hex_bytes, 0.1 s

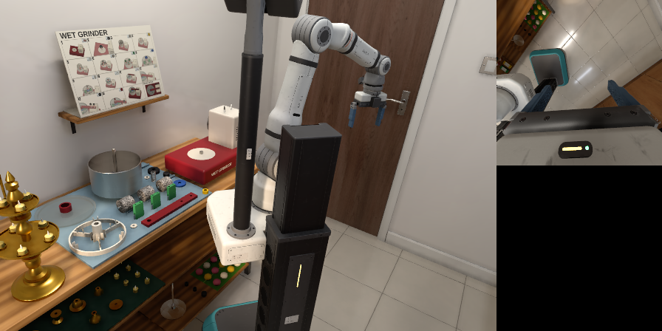R 482 464 1313, 0 100 0, 96 0 28, 110. Base. Camera 1611, 3 46 89, 100 -6 0

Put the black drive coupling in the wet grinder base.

8057FD8018008008000008438068C6
